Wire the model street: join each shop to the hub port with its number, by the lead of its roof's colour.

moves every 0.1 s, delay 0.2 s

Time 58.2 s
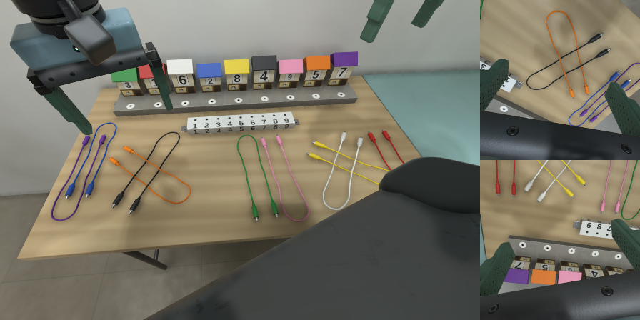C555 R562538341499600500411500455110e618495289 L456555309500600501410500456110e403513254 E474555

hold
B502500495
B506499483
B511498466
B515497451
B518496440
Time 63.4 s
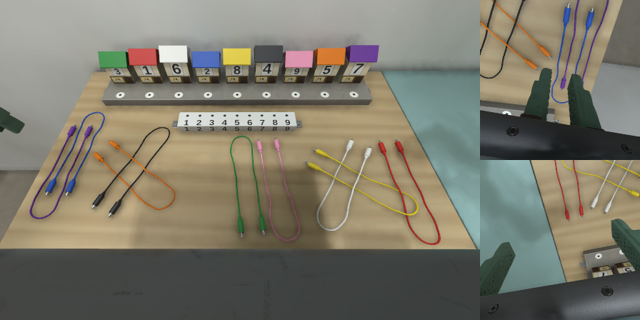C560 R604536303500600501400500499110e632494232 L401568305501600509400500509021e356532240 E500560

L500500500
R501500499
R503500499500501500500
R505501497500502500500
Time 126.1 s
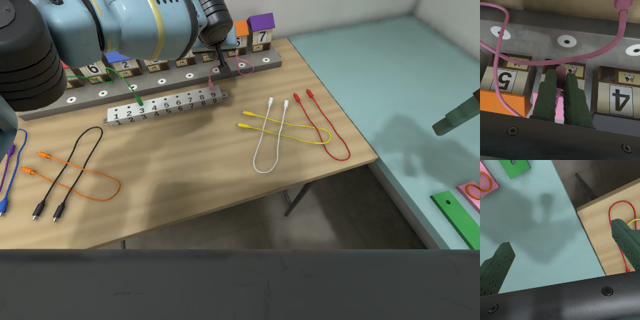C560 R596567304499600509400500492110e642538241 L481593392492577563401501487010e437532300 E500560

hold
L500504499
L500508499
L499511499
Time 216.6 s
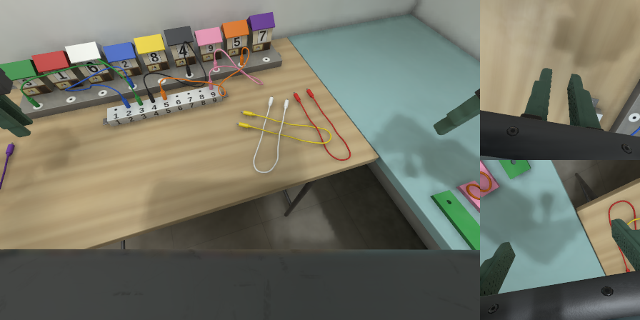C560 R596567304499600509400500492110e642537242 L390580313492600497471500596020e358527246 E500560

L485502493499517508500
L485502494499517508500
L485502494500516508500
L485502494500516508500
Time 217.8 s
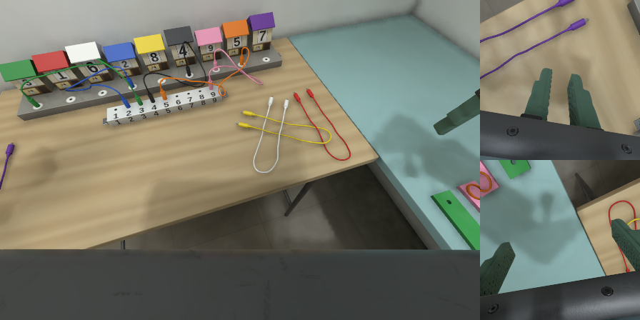C560 R596567304499600509400500492110e642537242 L370582305460590520544500590020e353536227 E500560

L487502496505516507500
L487501496505517506500
L487502496506517505500
L487502496506516505500
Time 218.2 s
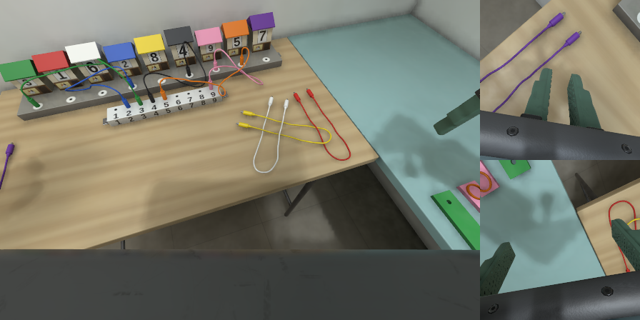C560 R596567304499600509400500492110e642537242 L365583303458583536565500576020e353541214 E500560

L488502496506516505500
L489503497507516505500e508514464
L490506498507517504500e510515467
L493511502507517503500
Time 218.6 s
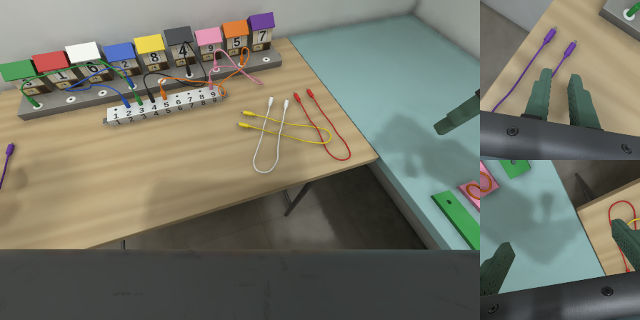C560 R596567304499600509400500492110e642537242 L359584302462576553582500558020e355547198 E500560

L496516505508516503500
L498517505507514503500
L500515505505511502500
L500509503503506501500
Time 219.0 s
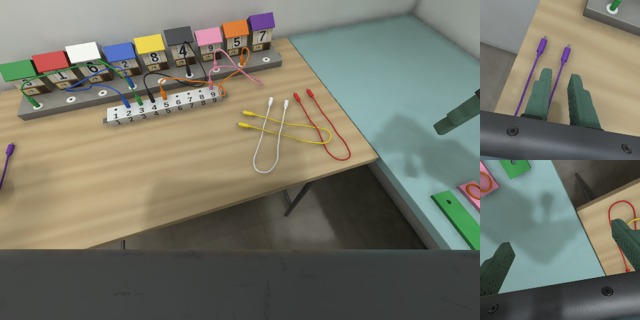C560 R596567304499600509400500492110e642537242 L356589303473568569593500536020e359550189 E500560

hold
hold
hold
L498503510500500499504e497503510
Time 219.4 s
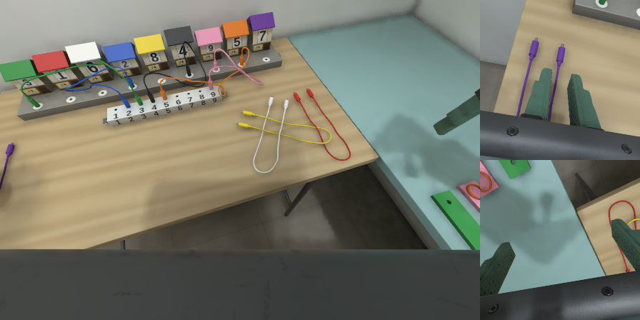C560 R596567304499600509400500492110e642537242 L356592304478565573596501529020e359550188 E500560

L495507520
L493509527
L492510528501500500500
L493515525
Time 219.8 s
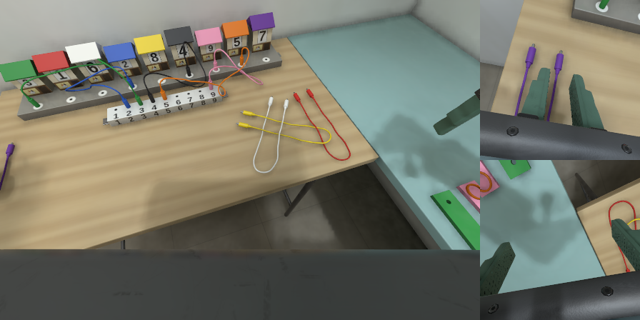C560 R596567304499600509400500492110e642537242 L354594311478565573596500529024e356549195 E500560

L494520520
L496522511500501500500e496490521
L499521504e497489514
L500517501
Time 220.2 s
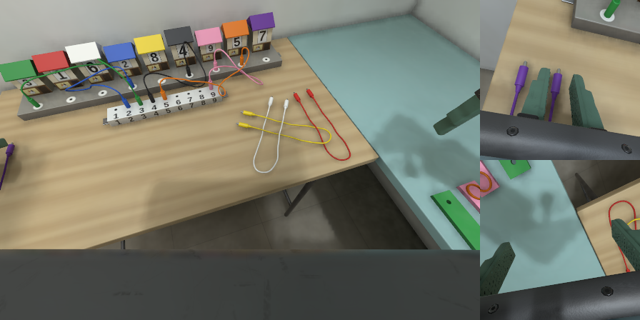C560 R596567304499600509400500492110e642537241 L352603320479564574596499528024e354545206 E500560

L500512501
L500506501
hold
hold
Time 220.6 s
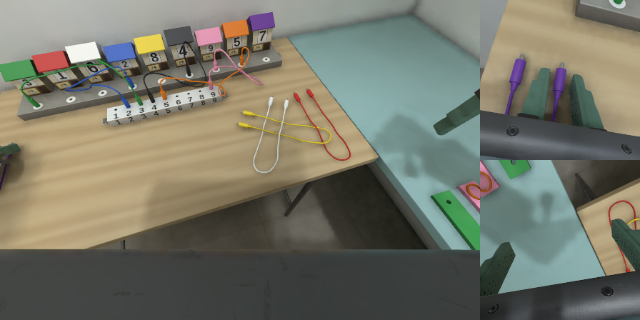C560 R596567304499600509400500492110e642537242 L352607321479564574596499528024e353544210 E500560

L500502500500500500476
hold
hold
hold
hold
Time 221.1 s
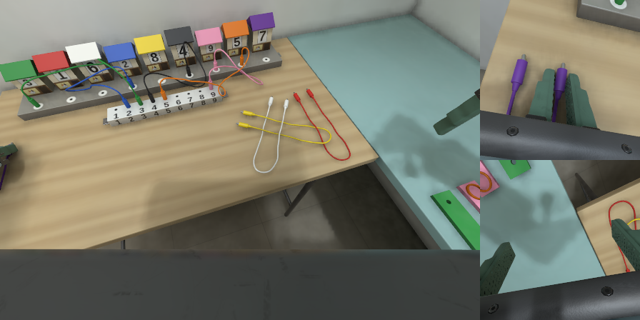C560 R596567304499600509400500492110e642537242 L352607321479564574596500528010e353544209 E500560

hold
L501487500499499499500
L502471501498498499500
L507465503496494499500
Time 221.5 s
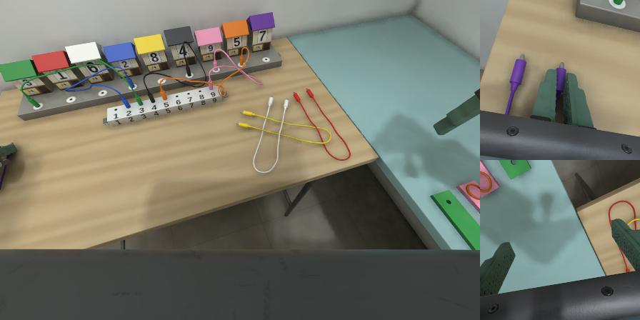C560 R596567304499600509400500492110e642537242 L352606321479564574596499529010e353543209 E500560

L513471505494488498500
L516482506493484498500
L517492505493483497500
L518496505493484496500
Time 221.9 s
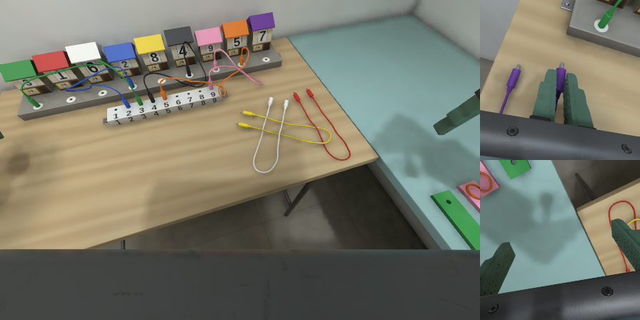C560 R596567304499600509400500492110e642537242 L357594322470570564590499543010e353541214 E500560

L519497505493484496500
L519498505493483496500
L519498505493483495500
L519498505494483495500
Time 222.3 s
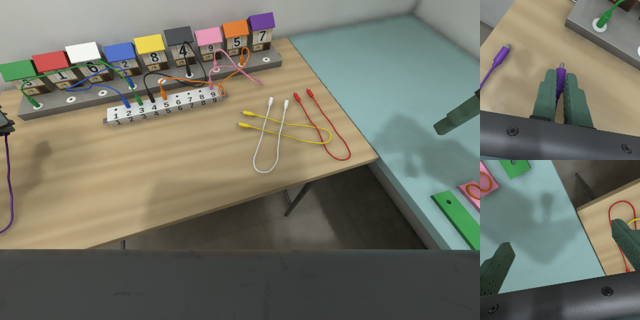C560 R596567304499600509400500492110e642537242 L365592324460578548577499564010e353537230 E500560

L520498505494484494500
L520498505494484494500e510488534
L520497506495483494500e511489531
L521497506496483493500e512491528
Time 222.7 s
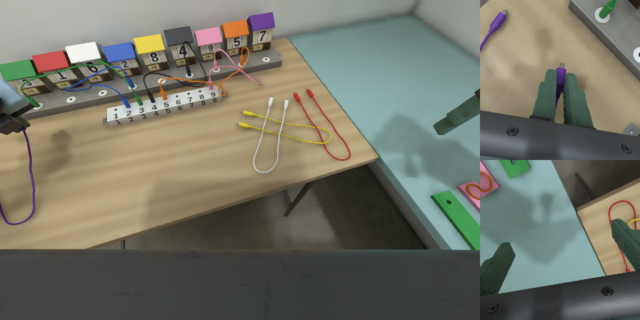C560 R596567304499600509400500492110e642537242 L373592326458586530558500581010e357533245 E500560

L521498505496484493500e513494526
L521497505497484493500e513493523
L521498505497483492500
L521497506497483492500
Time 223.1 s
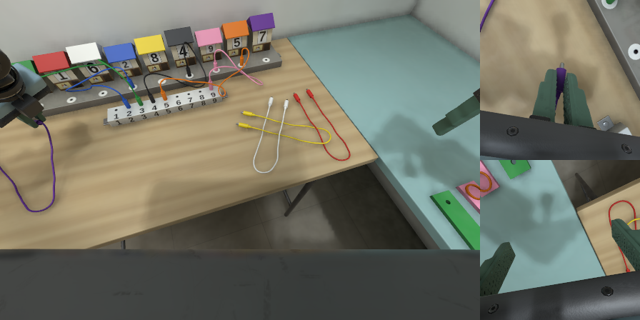C560 R596567304499600509400500492110e642537242 L383590329462591515536500593010e363530256 E500560

L522497507498484492500
L522497506499484492500
L522497506499484492500
L522498507499483492500
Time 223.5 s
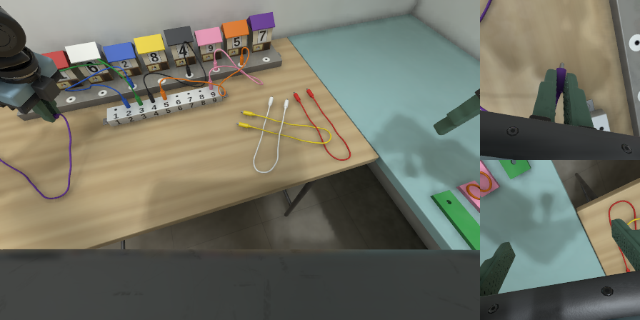C560 R596566304499600509400500492110e642537242 L392589331471596503512500599010e368529264 E500560

L522498507500483492500
L522498507501484492500
L521498507502484492500e507498510
L522498508502484492500e507497508
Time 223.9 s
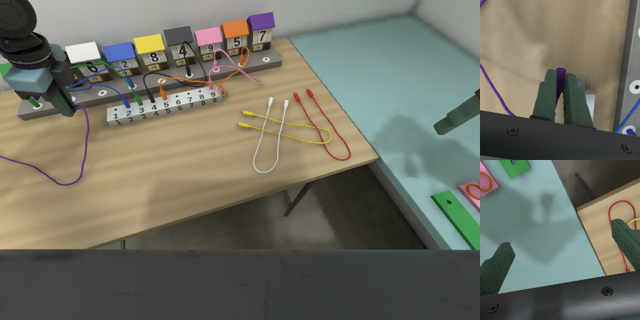C560 R596567304499600509400500492110e642537242 L402588334484599497486501599010e372529270 E500560

L522498509502483492500
L522500508503483492500
L522500508503484493500
L522499509503484493500
